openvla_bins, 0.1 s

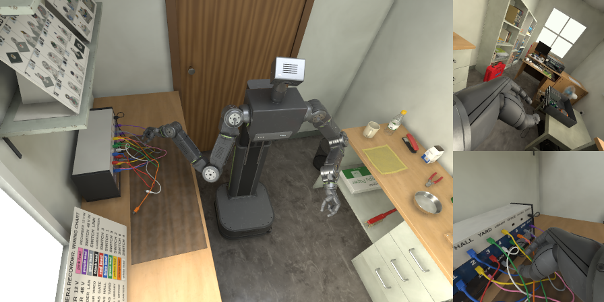R -444 -59 1407, -68 69 26, -50 -69 51, 13, tips 13 22 104, 13 57 105, 6 37 62, -8 34 55, -18 33 50. L 468 288 1225, -66 73 -19, -75 -60 28, 13, tips 13 -21 104, 13 -57 105, 5 -36 63, -8 -34 55, -18 -33 50. Base. Camera 1282, 8 -65 -76

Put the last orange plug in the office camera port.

131 145 121 129 119 117 40 128 128 128 128 128 128 128 128 128 128 128 128 128 128 128 128 128 128 128 128 128 42 128 128 128 128 128 128 128 128 128 128 128 128 128 128 128 128 128 128
